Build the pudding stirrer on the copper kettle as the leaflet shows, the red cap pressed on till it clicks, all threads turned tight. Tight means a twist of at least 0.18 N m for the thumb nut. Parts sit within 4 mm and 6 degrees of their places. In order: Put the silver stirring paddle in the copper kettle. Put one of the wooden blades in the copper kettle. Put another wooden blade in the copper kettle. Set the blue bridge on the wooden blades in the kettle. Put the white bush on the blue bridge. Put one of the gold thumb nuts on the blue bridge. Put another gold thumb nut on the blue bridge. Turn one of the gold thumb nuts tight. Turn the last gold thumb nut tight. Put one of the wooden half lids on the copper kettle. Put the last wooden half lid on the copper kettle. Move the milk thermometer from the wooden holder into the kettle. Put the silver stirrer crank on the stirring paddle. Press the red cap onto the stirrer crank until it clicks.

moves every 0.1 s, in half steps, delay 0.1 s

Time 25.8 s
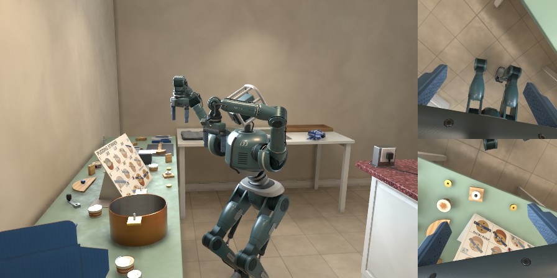C513 R461576720499600500565500424110e476553786 L507598641500600500435500576110e581558639

hold
R500498500 L500498500
R500490500e500490500 L500490500e500490500
R500480500e500478500 L500480500e500478500
R500470500e500468500 L499470502e500468500
R500462500e500462500 L500462500e500462500
R500452500e501456498 L500452500e499456502
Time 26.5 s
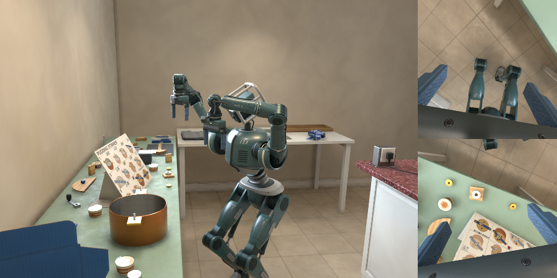C513 R460571720499600500565500424110e476547786 L507593641500600500435500576110e580552639

R500444500e502454494 L500444500e498454501
R500450500e501456496 L500448500e498456501
R500456500e500458500 L500456500e500458500
R500460500e499458502 L500460500e500458500
R500458500e500458500 L500458500e500456500
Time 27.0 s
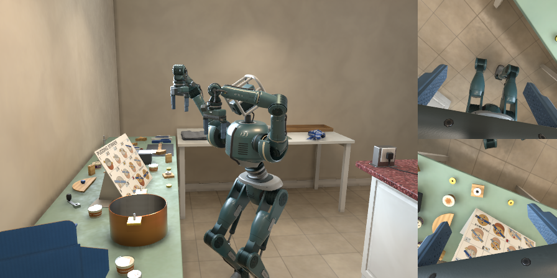C513 R461559720499600500565500424110e476536785 L507580641500600500435500576110e580541639

R500460500e499458502 L500460500e500458500
R500458500e500458500 L500458500e500458500
R500458500e500458500 L500460500e501458498
R500456500e500456500 L500456500e500458500
R500458500e500458500 L500458500e500458500
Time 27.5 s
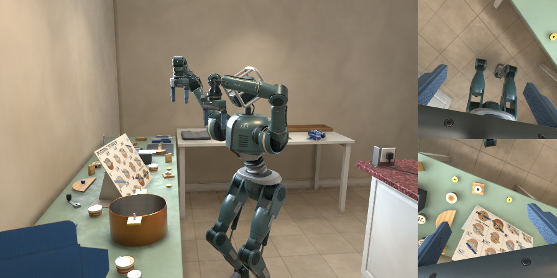C513 R461547720499600500565500424110e476525785 L507569641500600500435500576110e580529639

R500458500e500458500 L500456500e500458500
R500460500e500458500 L500460500e500458500
R500458500e500458500 L500458500e500458500
R500458500e500458500 L500458500e500458500
R500458500e500458500 L500458500e500458500
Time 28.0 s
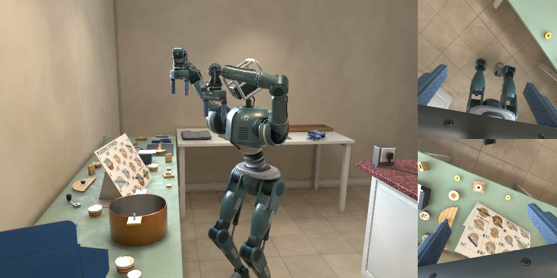C513 R461536720499600500565500424110e476514785 L507558641500600500435500576110e580518639

R500460500e500458500 L500460500e500458500
R500458500e500458500 L500460500e500458500
R500458500e500458500 L500458500e500458500
R500460500e500458500 L500458500e500458500
R500460500e499458502 L500460500e500458500
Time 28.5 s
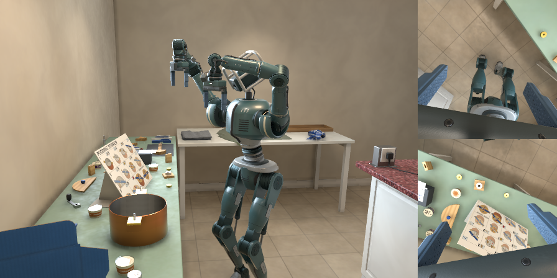C513 R461525720499600500565500424110e476503785 L507547641500600500435500576110e580508639

R500462500e499458502 L500462500e501458498
R500468500e496460505 L500468500e503460497
R500478500e496470505 L500478500e503468497
R500488500e499484502 L500490500
hold
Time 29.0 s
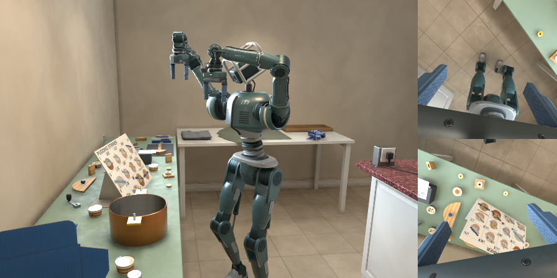C513 R461518720499600500565500424110e476494786 L507539641500600500435500576110e581499639

hold
hold
hold
B499500495
B497501483
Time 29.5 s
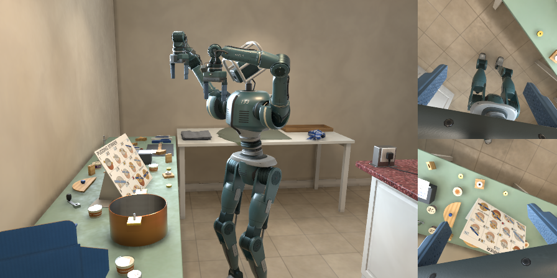C513 R461517720499600500565500424110e476494787 L506539641500600500435500576110e580499639

B494503466
B491505450
B489506438
B487506431
R500500500 B487506429
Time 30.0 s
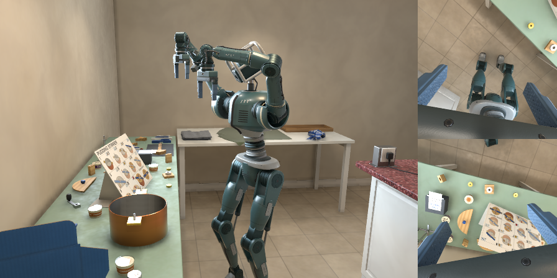C513 R464517740499600500550500413110e492494803 L495539654500600500450500587110e567499638

B488506431
B489506438
B491505450
B494503465
B497501482
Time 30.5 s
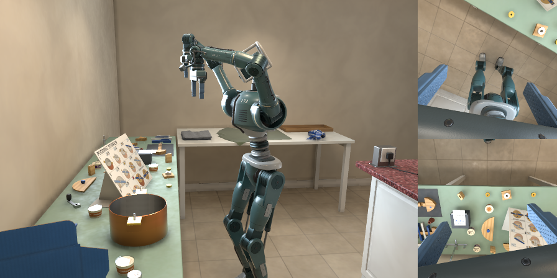C513 R473517761499600500531500405110e512494817 L485539671500600500469500595110e553499641

hold
hold
hold
hold
hold
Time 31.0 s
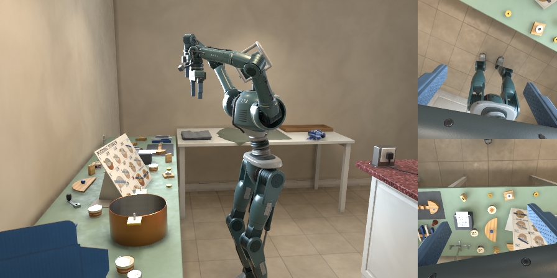C513 R473517762499600500531500405110e513494817 L485539671500600500470500595110e552499641

E504500
E522501
E553502
E588504
E616506
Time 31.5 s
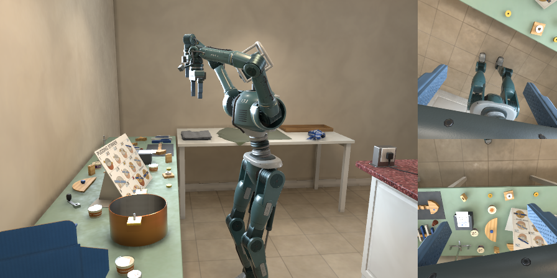C513 R473517762499600500531500405110e513494817 L485539672500600500470500595110e552499641

E631506
E631506
E614505
E582504
hold
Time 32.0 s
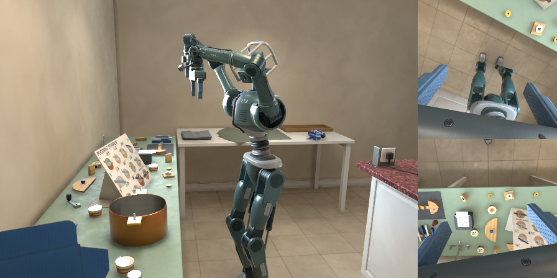C513 R473517762499600500531500405110e513494817 L485539672500600500470500595110e552499641

hold
hold
hold
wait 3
E495500
E475500
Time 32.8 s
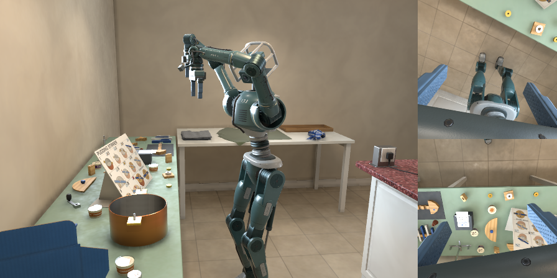C513 R473517762499600500531500405110e513494817 L485539672500600500470500595110e552499641

E445500
E410500
E380500
E360500
E351500
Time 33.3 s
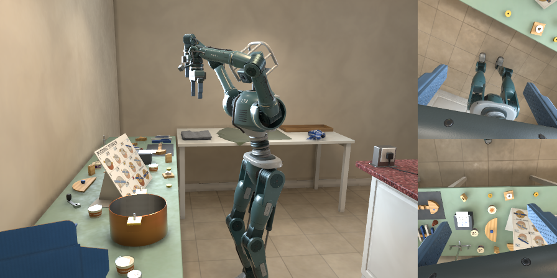C513 R473517762499600500531500405110e513494817 L485539672500600500470500595110e552499641

E354500
E370500
E397500
E433500
hold
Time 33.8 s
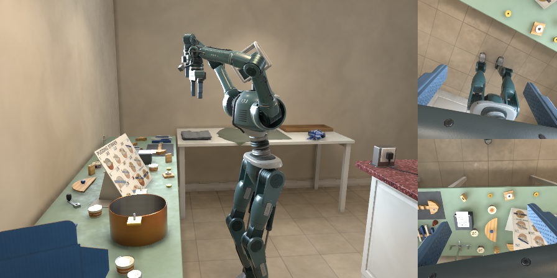C513 R473517762499600500531500405110e513494817 L485539672500600500470500595110e552499641

hold
hold
hold
hold
hold
R494510507500504500460e489510509 L505510491e502510484
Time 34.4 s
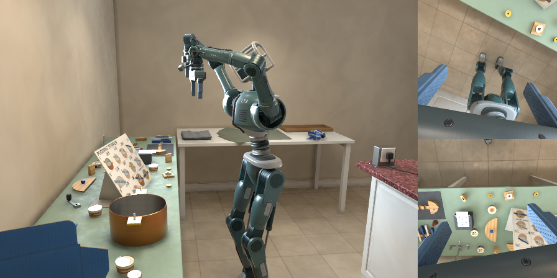C513 R473517762499600500531500405110e513494817 L485539672500600500470500595110e552499641

R485520515500512500460e478520519 L513524481e506522464
R472536526500520500460e468532532 L525546463
R461550535500528500460e461544539 L536564447
R449566549500536500460e464552547 L547578433
R441578559500544500462e475550548 L552588429e551562423
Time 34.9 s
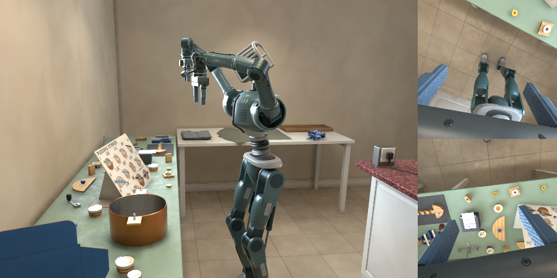C513 R466526768499600500514500401078e505503826 L491550663500600500470499595110e559507628

R434586564500548500500e475554548 L553592426e550576421
R433588565500550500500e476556544 L554594424
R433588565500550500500 L554592424
R435586566500548500500 L554592426e561594445
R435586566500548500500e480554529 L554592424
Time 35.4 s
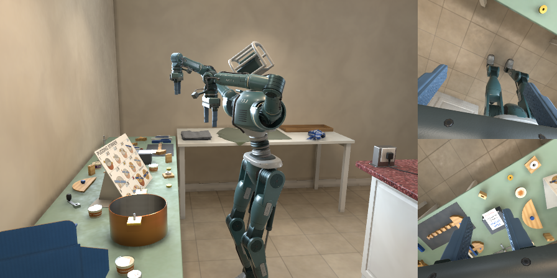C513 R449548785500600500471500404044e500517836 L505574644499600501470499595110e575528610

R433586565502548499500 L554592424
R433588565500548500500 L549584432
R434586564501548502500e480550515 L542572442
R434586564501550502500e476552511 L532554458
R433588565501550502500e475550502 L521534473e523540497
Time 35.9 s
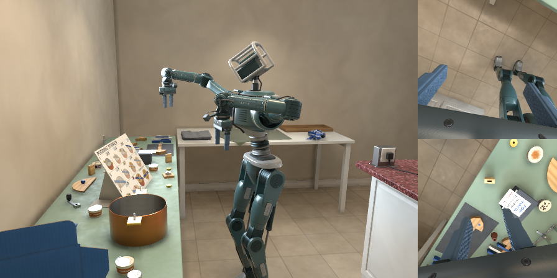C513 R432571802500600500433500426044e494530841 L517595626499600501470499595110e590548605

R433588565501548502500e475546498 L510516487
R434584562500546500500e471544489 L502504495499500498500
R443570554500540500500e471534484
R454558544501534502500
R467540530501524502500
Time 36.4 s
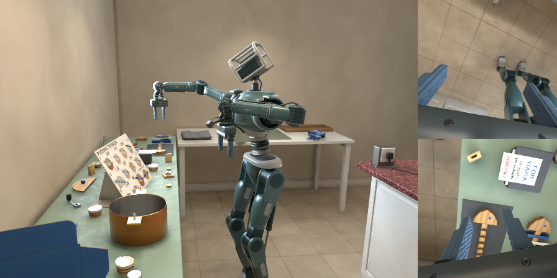C513 R416592818501600500409501459044e487540838 L519598624500600500470500595110e591551604

R478526519501514502500
R488512508501506502500
hold
R500498500
hold
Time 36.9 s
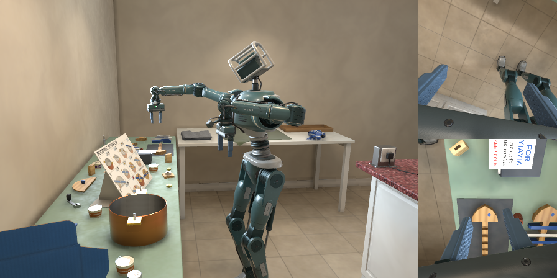C513 R412597821500600500405500467044e485542837 L519598624500600500470500595110e591551604

hold
hold
B501499501
B503496503
B506491507
B509486510
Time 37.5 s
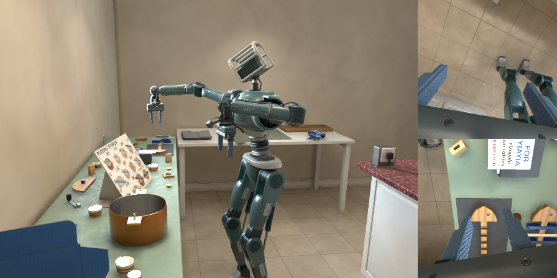C513 R410596821500600500406500466044e483542837 L519598624500600500469500595110e591551606

B512481513
B516477516
B519473519
B521470522
B522467524
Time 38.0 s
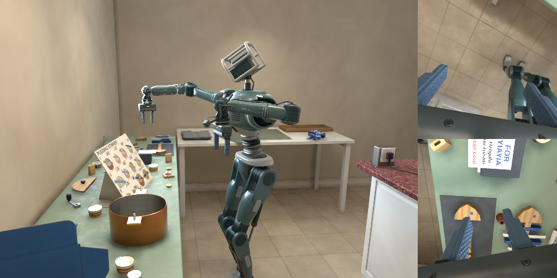C513 R390597819500600500408500460044e465542840 L513598631500600500462500593110e587551616

B524465526
B525464527
B526463528
B527462528
B527461528
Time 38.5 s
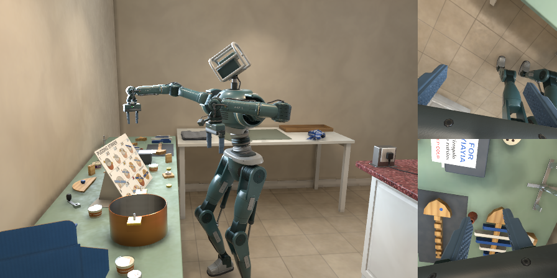C513 R367597815500600500412500452044e437542843 L506598638500600500454500589110e580551631

B526462527
B525463526
B524466525
B522468524
B520471521
